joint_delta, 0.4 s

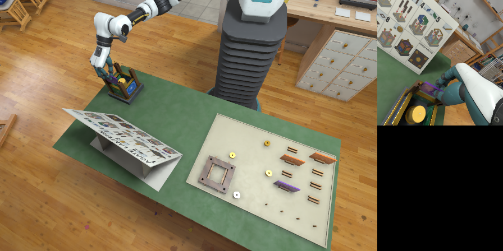R joints 20 63 79 57 -61 7, 490 -633 171, 7 1 -100, 96 -27 7, 0, tips 15 38 124, 24 53 126, 7 54 125, -10 43 56, -22 42 51. Torso joints 352. Base. Camera 1000 -93 823, -45 -14 -88, -24 97 -4

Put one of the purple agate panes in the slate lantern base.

R485475482484531488499t502513496i498492497m499494497r500500500l500500500 B500500500
